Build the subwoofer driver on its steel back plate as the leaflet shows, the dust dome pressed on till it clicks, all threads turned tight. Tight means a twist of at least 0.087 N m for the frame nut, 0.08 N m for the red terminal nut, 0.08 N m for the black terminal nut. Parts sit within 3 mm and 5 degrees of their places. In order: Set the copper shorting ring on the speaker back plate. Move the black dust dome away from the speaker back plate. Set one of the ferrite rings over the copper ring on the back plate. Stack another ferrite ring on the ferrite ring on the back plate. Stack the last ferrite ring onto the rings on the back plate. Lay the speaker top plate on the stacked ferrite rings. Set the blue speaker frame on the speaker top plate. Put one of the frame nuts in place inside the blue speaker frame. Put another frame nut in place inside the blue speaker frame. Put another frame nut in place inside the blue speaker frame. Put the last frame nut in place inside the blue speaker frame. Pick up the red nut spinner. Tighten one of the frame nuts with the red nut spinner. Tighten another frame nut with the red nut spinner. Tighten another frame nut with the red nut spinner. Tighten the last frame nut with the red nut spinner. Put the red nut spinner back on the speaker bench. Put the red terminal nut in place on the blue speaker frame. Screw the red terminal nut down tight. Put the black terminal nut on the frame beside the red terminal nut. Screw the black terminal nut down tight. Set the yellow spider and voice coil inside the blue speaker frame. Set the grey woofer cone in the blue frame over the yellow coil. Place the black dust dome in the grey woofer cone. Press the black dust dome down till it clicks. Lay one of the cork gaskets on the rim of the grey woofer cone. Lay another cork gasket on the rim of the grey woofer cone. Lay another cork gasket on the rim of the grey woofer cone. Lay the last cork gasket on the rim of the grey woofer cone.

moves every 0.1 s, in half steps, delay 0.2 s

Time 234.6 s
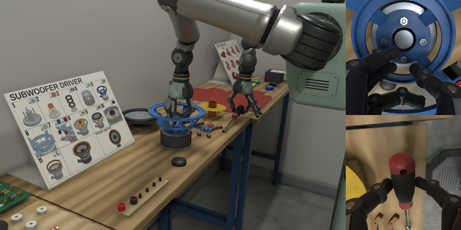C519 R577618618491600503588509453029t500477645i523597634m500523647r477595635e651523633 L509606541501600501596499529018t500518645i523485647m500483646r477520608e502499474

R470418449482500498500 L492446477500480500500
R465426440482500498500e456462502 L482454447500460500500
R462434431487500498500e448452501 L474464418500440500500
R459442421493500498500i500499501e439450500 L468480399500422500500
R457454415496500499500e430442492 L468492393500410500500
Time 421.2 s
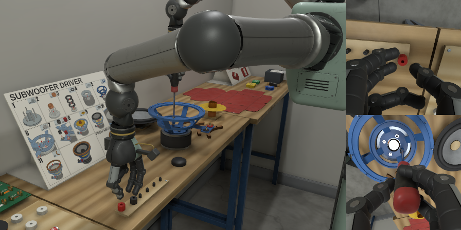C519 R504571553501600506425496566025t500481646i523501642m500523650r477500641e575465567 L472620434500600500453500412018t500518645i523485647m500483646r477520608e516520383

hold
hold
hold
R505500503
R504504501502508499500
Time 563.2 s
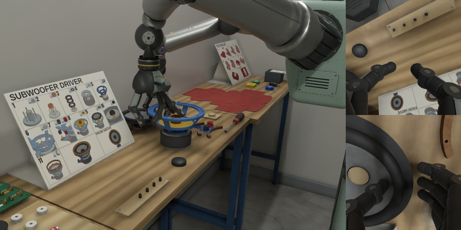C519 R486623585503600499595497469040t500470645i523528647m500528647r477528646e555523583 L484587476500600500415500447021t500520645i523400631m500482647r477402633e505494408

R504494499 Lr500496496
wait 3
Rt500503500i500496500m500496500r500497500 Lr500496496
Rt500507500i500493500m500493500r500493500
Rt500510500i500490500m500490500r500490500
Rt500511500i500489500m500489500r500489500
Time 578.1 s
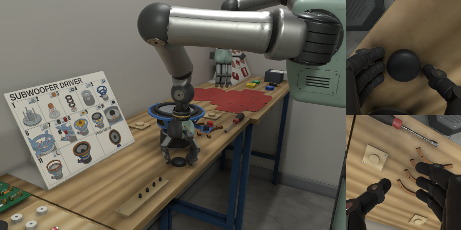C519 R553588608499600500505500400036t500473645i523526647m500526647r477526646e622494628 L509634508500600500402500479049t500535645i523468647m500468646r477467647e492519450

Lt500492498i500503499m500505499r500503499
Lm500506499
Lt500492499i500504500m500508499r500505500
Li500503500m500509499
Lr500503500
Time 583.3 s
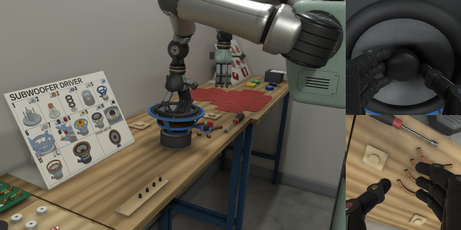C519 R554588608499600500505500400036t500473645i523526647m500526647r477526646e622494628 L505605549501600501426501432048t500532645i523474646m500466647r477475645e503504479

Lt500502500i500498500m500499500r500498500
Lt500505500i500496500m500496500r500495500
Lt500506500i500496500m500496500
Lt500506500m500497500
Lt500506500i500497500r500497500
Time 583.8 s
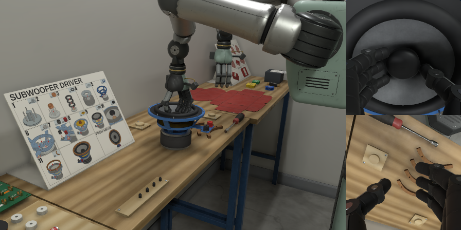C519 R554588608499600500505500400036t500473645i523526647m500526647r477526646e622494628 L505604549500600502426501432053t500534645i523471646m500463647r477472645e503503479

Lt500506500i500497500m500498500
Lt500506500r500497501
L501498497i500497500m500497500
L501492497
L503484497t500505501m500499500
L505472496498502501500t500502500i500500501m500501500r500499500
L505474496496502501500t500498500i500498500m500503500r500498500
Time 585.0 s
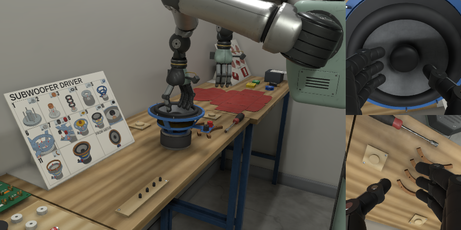C519 R554588608499600500505500400036t500473645i523526647m500526647r477526646e622494628 L506599549500600500426500433056t500538645i523466646m500464647r477466646e504500479

hold
Lt500497500i500503501m500504500r500503501
Lt500495500i500505500m500505500r500505500
Lt500495500i500505500m500505500r500505500
Lt500495500i500505500m500505500r500506500
Lt500495500i500505500m500506500r500505500
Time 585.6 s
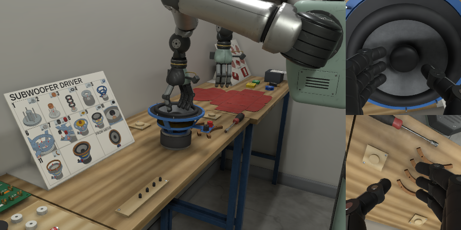C519 R554588608499600500505500400036t500473645i523526647m500526647r477526646e622494628 L506599549500600500426500433048t500534645i523469647m500469647r477469647e504500479

Lt500495500i500505500m500506500r500506500
Lt500495500i500505500m500506500r500506500
Lt500495500i500505500m500506500r500506500
Lt500495500i500505500m500506500r500506500
Lt500495500i500505500m500506500r500506500
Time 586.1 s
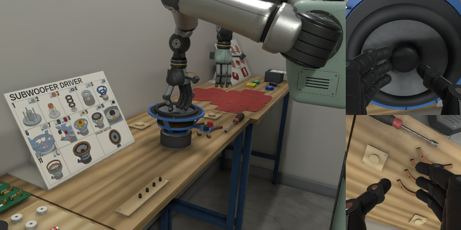C519 R554588608499600500505500400036t500473645i523526647m500526647r477526646e622494628 L506599549500600500426500433033t500528645i523476647m500477647r477477647e504500479

Lt500495500i500505500m500506500r500506500
Lt500495500i500505500m500506500r500506500
Lt500495500i500505500m500506500r500506500
Lt500495500i500505500m500506500r500506500
Lt500495500i500505500m500506500r500506500
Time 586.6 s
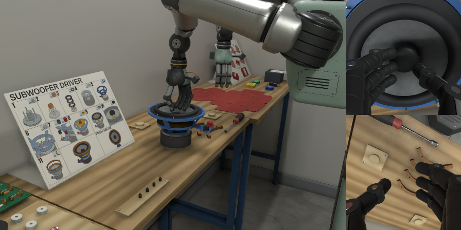C519 R554588608499600500505500400036t500473645i523526647m500526647r477526646e622494628 L506599549500600500426500433018t500521645i523483647m500485647r477485647e504500479

Lt500495500i500505500m500506500r500506500
Lt500495500i500505500m500506500r500506500
Lt500495500i500505500m500506500r500506500
Lt500495500i500505500
Lt500495500i500505500
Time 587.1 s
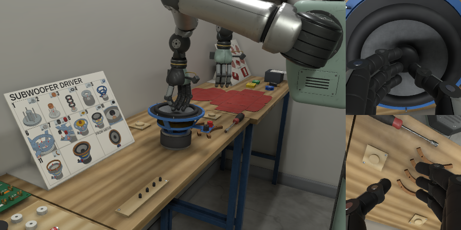C519 R554588608499600500505500400036t500473645i523526647m500526647r477526646e622494628 L506599549500600500426500433003t500514645i523490647m500494647r477494647e504500479

Lt500495500i500504500
Lt500495500i500503500
Lt500497499i500502499m500502499r500501499
Lt500495498i500503499m500503498r500502499
Lt500496498i500502499
hold
L501502497
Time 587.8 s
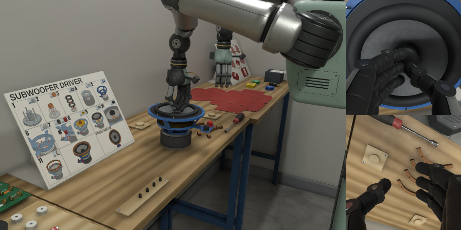C519 R554588608499600500505500400036t500473645i523526647m500526647r477526646e622494628 L506599549500600500426500433000t500509645i523497646m500494647r477497646e504500479

L499510496e501502504
L499514496502498499500
L499512496
L501512496
L501516496
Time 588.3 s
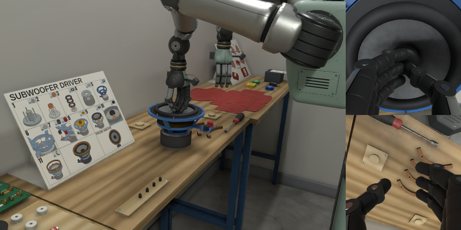C519 R554588608499600500505500400036t500473645i523526647m500526647r477526646e622494628 L505601549500600501426501433000t500509645i523497646m500495647r477498646e504501479

L499520496t500493497i500502499m500505499r500502499
L499526496t500484492i500507497m500510497r500507497
L499528496t500476486i500511494m500514494r500511494
L499532496i500510495m500515494
L499534496i500506497
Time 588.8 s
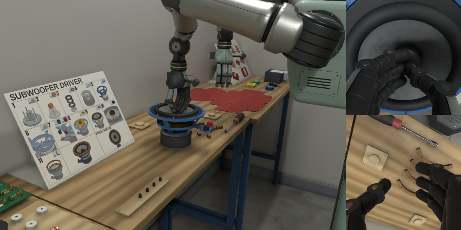C519 R554588608499600500505500400036t500473645i523526647m500526647r477526646e621494628 L506602549500600501426501432000t500507644i523503643m500495646r477503644e503502480

L499534496
hold
Lm500516495
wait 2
R487512479499486498500t500503500i500497500m500497500r500497500 L501512496
R477528457500470500500t500505499i500497499m500497499r500498500 L501488496
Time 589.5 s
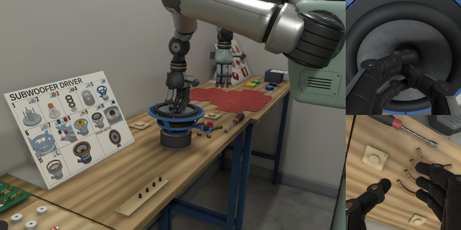C519 R554588608499600500505500400036t500473645i523526647m500526647r477526646e621494628 L505602549500600501426501432000t500505642i523509640m500493645r477509640e503502480

R469546439500448500500t500502500i500498500m500498500r500499500e436500486 L501464496
R466556425501428502500t500502500i500499500m500498500r500499500e422502480 L499444485501502502500t500482489
R470566424501418502500t500500501m500499500e419532485 L494440456t500484490
R474576431500414500500t500500501e422548486 L486448427500504500500
R476584447500422500500t500499500e426546481 L478464408499506498500
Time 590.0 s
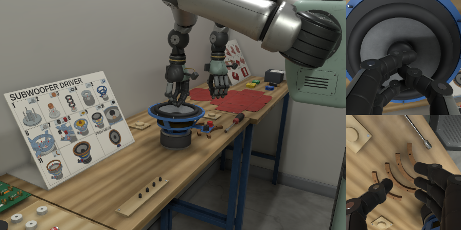C519 R545602592500600500556500417030t500476645i523523647m500523647r477523646e604497624 L504592545500600501426500433000t500500641i523509640m500490648r477509640e503495474

R481586462501436502500t500500499 L472478398499508498500e490468408
R491574480501460502500e464550493 L469486390500508500500t500490494i500497502m500517493r500497502e500460405
R500552494501484502500e487552504 L471488389498508501500t500497497i500494503m500513495r500494503
R504528499 L473492389497508499500t500503500i500491504m500509497r500492504
L472498393499508498500t500507502i500491504m500506498r500491504
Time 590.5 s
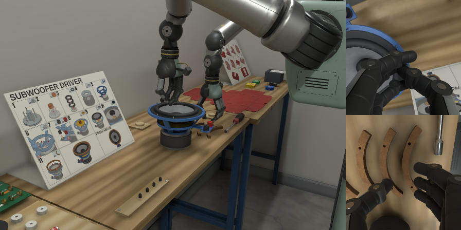C519 R541623583500600500588500453030t500476645i523523647m500523647r477523646e591510621 L496586517500600501421500439000t500501641i523506642m500490648r477507642e501486447

R499498498498500501500 L471502389500508500500
L472502391498508501500
R502498499 L471502396497508499500e517508412
L474504403499506498500e520510422
L484504427
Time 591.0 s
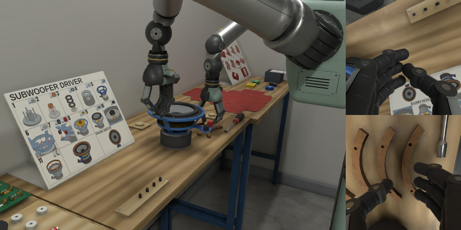C519 R541624583500600499588500453030t500476644i523523647m500523647r477523646e591512622 L487586487500600500416501445000t500507643i523498645m500493647r477498645e503489419

L488502447498502501500
L493500473m500504499
L499500492t500499500
hold
hold
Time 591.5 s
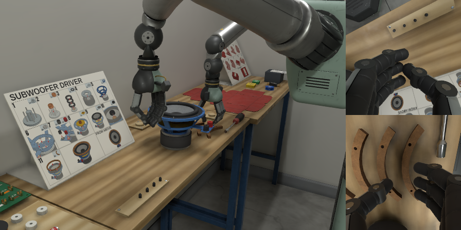C519 R541624583500600499588500453030t500476644i523523647m500523647r477523646e591512622 L484587475501600500415501447000t500508643i523498645m500493648r477498645e506492409

hold
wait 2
L503498501
R503500501 L503498503
hold
hold
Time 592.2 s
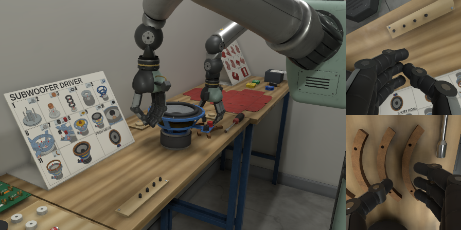C519 R541624583500600499588500453030t500476644i523523647m500523647r477523646e591512622 L484587475500600500415500447000t500508643i523498645m500493648r477498645e506491409

R503498501
hold
R502502499
R506522498502500499500 Lt500498500m500504498
R510540499e494542500
R510542499502502499500e499552504
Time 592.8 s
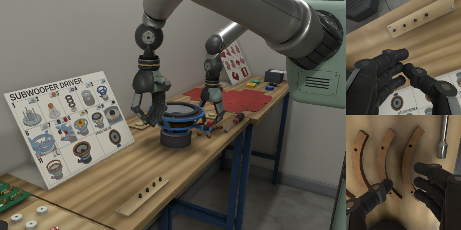C519 R542626583500600500588500453030t500476644i523523647m500523647r477523646e590513622 L484587475500600500415500447000t500508643i523498645m500493648r477498645e506491409

R504530501e499538503
R502516499e496516499
hold
R502500499 Lt500499500
hold
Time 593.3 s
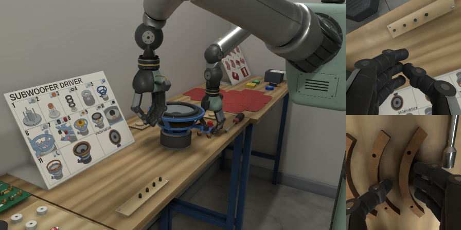C519 R542633583500600501588500452030t500476644i523523647m500523647r477523646e590521622 L484587476500600500415500447000t500507644i523498645m500493648r477498645e506492409

hold
Rt500501500i500498500m500498500r500499500
Rt500504500i500495500m500495500r500496500
hold
Rt500504500i500495500m500495500r500496500
Rt500504500i500495500m500495500r500496500
Rt500504500i500495500m500495500r500496500
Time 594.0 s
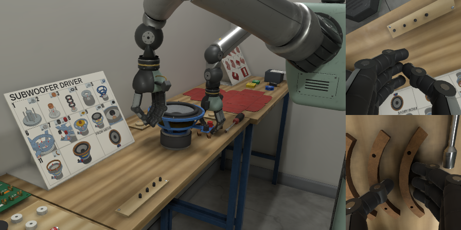C519 R542633583500600501588500452023t500478644i523519647m500519647r477520646e590521622 L484587476500600500415500447000t500507644i523498645m500493648r477498645e506492409

Rt500504500i500495500m500495500r500496500
Rt500504500i500495500m500495500r500496500 Lt500500499
Rt500504500i500495500m500495500r500496500
Rt500499500i500499500m500495500r500501500
Rm500495500r500501500 Lt500499500
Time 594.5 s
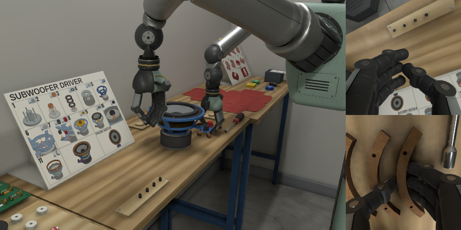C519 R542633583500600501588500452012t500483645i523513647m500512647r477515647e590521622 L484587476500600500415500447000t500507644i523498645m500493648r477498645e506492409

Rt500503499i500498499m500499499r500498499
Rt500507498i500496499m500499499r500496499
Rt500509497i500495498m500498498
Ri500496499
Rt500507498
Rr500496499
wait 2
R502474499500496500500
R501444497500488500500
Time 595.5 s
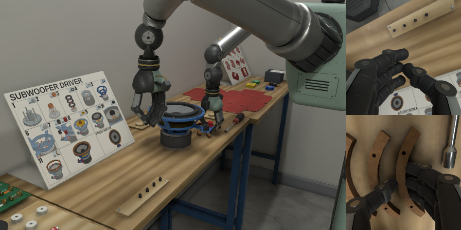C519 R542633583500600501588500452009t500483645i523512647m500510646r477515646e590521622 L484587475500600500415500447000t500508644i523498645m500493648r477498645e506492409

R497420492500470500500
R494404481500448500500
R484396465500426500500e491426480
R476398453499412498500
R469412441499406498500
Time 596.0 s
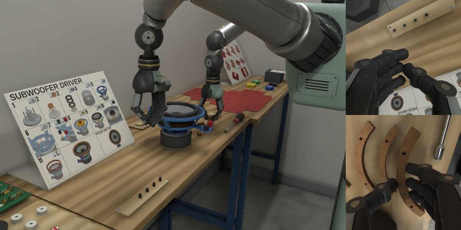C519 R541614580500600501598500481009t500483645i523512647m500510646r477515647e592506621 L484587476500600500415500447000t500508644i523498645m500493648r477498645e506492409

R466426431499404498500
R462440426499402498500e451452443 Lm500503499
R461450422499402498500e448454433
R457460417497400499500e449460429
R456468414497402499500
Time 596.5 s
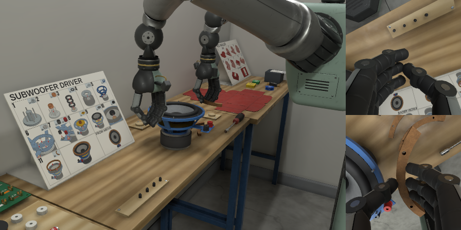C519 R532594563501600501575499566009t500483645i523512647m500510646r477515647e580491607 L484587475501600500415500447000t500508644i523498645m500493648r477498645e506492409

R455476410498404501500
R451484405498406501500
R450498403500414500500 Lm500504498
R455512410500428500500
R471526438498450501500
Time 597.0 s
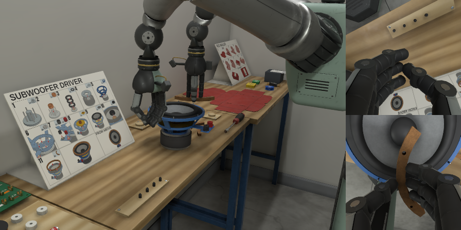C519 R519587537501600501494499600009t500483645i523512647m500510646r477515647e566485583 L484587475500600500415500447000t500507644i523498645m500493648r477498645e506492409

R485532467498472501500
R496520493
R503508501498498501500
hold
hold
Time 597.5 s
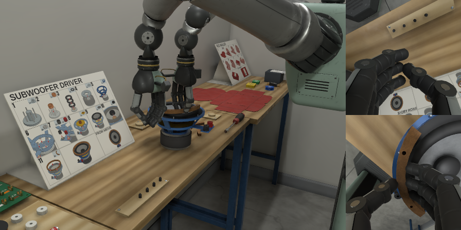C519 R512594525501600501462499593009t500483645i523512647m500510646r477515647e560488574 L484587475501600500415500447000t500507644i523498645m500493648r477498645e506492409

R502498499501500502500
R502498499
hold
Rt500506498i500495498m500498500
hold
